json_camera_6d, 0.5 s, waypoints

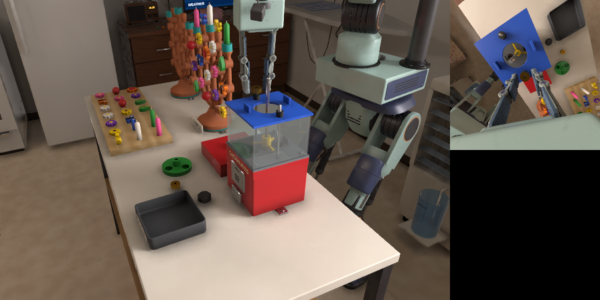R 72 -154 852, 2 87 50, -98 11 -14, 35. Base. Camera 578, -3 -86 -51
{"arm": {"position": [0.072, -0.154, 0.852], "rotation": [0.178, 0.490, -0.853, -0.984, 0.108, -0.144], "gripper": 0.035}, "base": [0.000, 0.000, 0.000]}

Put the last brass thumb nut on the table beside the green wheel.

{"arm": {"position": [0.071, -0.154, 0.852], "rotation": [-0.237, 0.488, -0.840, -0.971, -0.099, 0.216], "gripper": 0.012}, "base": [0.000, 0.000, 0.000]}
